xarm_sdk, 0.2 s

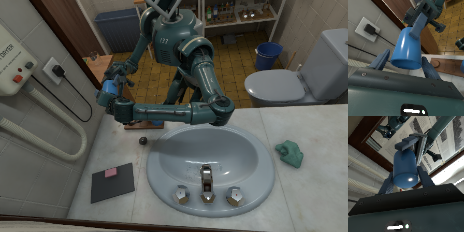R 446 163 338, 41 87 26, -87 28 41, 59. L 465 201 329, 18 -91 -38, -59 21 -78, 83. Base. Camera 399 752 787, -19 -55 -81, -85 50 -15
right.set_servo_cartesian([446.1, 163.3, 338.4, 57.2, 61.1, 125.5])
right.set_gripper_position(454)
left.set_servo_cartesian([465.0, 200.7, 329.3, -116.4, -30.0, -155.1])
left.set_gripper_position(641)
base.move(0.0, 0.0, 0.0)

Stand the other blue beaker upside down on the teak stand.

right.set_servo_cartesian([445.9, 163.1, 339.0, 57.0, 61.1, 125.4])
right.set_gripper_position(441)
left.set_servo_cartesian([465.9, 203.3, 329.3, -116.3, -30.1, -155.1])
base.move(-0.1, 0.2, 0.0)
